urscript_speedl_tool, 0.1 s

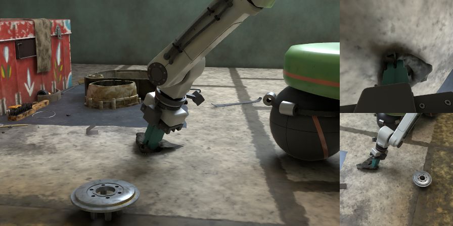R -43 306 895, -33 90 30, -66 -44 60, 4. Camera 326, 0 25 97, 100 -1 0

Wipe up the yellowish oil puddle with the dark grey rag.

speedl(in_tool([0.009, 0.024, 0.022, 0.00, 0.00, 0.00]), a=5)
rq_move(252)
